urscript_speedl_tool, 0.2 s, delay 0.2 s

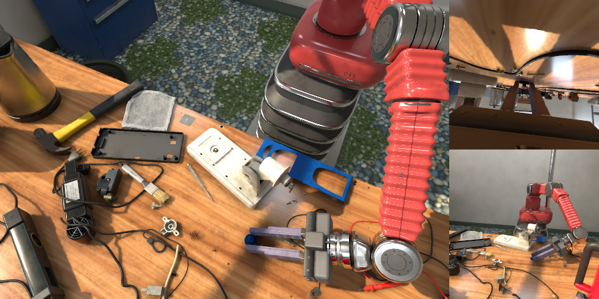R 75 631 156, -87 44 20, -22 0 -98, 28. Camera 647, 1 84 54, 100 -1 0

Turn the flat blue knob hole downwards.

speedl(in_tool([-0.081, 0.054, 0.009, 0.05, 1.04, 0.33]), a=5)
rq_move(216)
